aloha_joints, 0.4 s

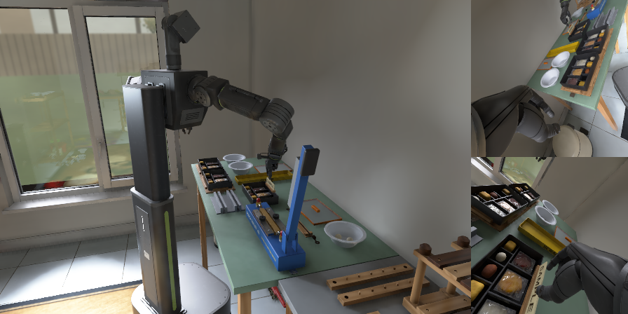R joints 24 81 -68 115 73 -19 -19, 364 -297 108, 0 1 -100, 65 76 1, 19, tips 13 18 104, 13 61 105, 5 36 63, -8 34 56, -18 33 50. L joints 54 85 -81 85 133 -50 -85, 424 442 188, -1 0 -100, -50 86 0, 5, tips 12 -26 104, 13 -52 106, 5 -36 63, -9 -34 55, -18 -33 50. Torso joints 865. Base. Camera -680 -1140 652, 66 68 -32, 71 -70 -2
[0.936, 1.484, -1.418, 1.485, 2.314, -0.877, -1.481, 0.07, 0.012, -0.026, 0.104, 0.013, -0.052, 0.106, 0.005, -0.036, 0.063, -0.009, -0.034, 0.055, -0.018, -0.033, 0.050, 0.418, 1.416, -1.193, 2.015, 1.274, -0.329, -0.338, 0.23, 0.013, 0.018, 0.104, 0.013, 0.061, 0.105, 0.005, 0.036, 0.063, -0.008, 0.034, 0.056, -0.018, 0.033, 0.050, 0.865, 0.000, 0.000, 0.000]

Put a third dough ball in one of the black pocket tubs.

[0.936, 1.484, -1.418, 1.484, 2.314, -0.877, -1.480, 0.07, 0.013, -0.026, 0.104, 0.013, -0.052, 0.106, 0.005, -0.036, 0.063, -0.009, -0.034, 0.055, -0.018, -0.033, 0.050, 0.415, 1.626, -1.314, 1.886, 2.225, -0.095, -1.072, 0.23, 0.012, 0.018, 0.104, 0.012, 0.061, 0.105, 0.005, 0.037, 0.063, -0.008, 0.034, 0.056, -0.018, 0.033, 0.050, 0.865, 0.000, 0.000, 0.000]
